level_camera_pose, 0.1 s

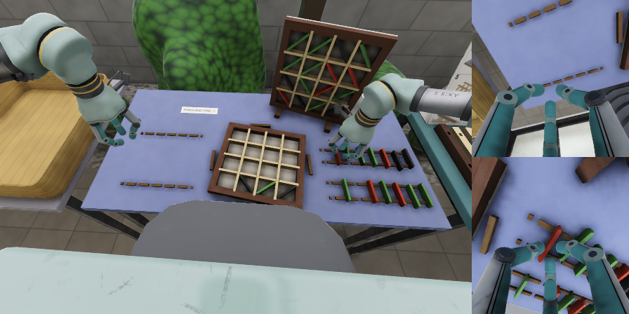R 356 561 384, 0 100 -1, 100 0 -6, 21, tips 0 -18 147, 16 9 147, -16 9 147. L -299 424 340, 0 100 0, 99 0 14, 21, tips 0 18 147, 17 -9 147, -16 -9 147. Base. Camera 600, 0 84 54, 100 0 0
R589640346500600499600500494021t500500500i500500500m500500500 L425606335500600500599500514021t500500500i500500500m500500500 B500500500

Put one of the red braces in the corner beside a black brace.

R589644346500600500600500494021
